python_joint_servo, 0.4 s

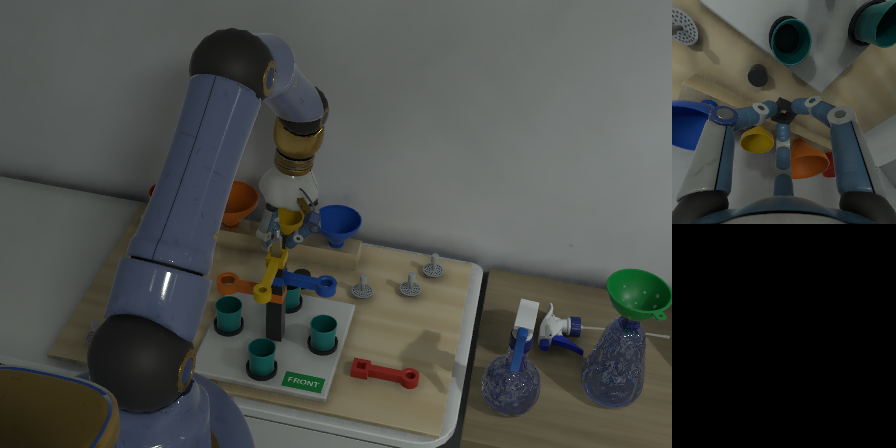R joints 4 46 -1 88 10 47 -109, 582 -10 100, 0 12 -99, -12 98 12, 21, tips 0 -17 144, 17 8 146, -18 9 146. Torso joints 588. Base. Camera -650 -339 1140, 77 15 -62, 23 -97 5
arm.servo_j([0.068, 0.799, -0.014, 1.542, 0.180, 0.821, -1.896])
arm.gripper.move(0.021)
arm.move_thumb(0.000, -0.017, 0.144)
arm.move_index(0.017, 0.008, 0.146)
arm.move_middle(-0.018, 0.009, 0.146)
torso.move(0.588)
base.move(0.000, 0.000, 0.000)

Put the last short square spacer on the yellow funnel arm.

arm.servo_j([0.084, 0.521, -0.067, 1.701, 0.185, 0.947, -1.884])
arm.gripper.move(0.006)
arm.move_thumb(0.000, -0.009, 0.141)
arm.move_index(0.003, 0.002, 0.139)
arm.move_middle(-0.003, 0.002, 0.139)
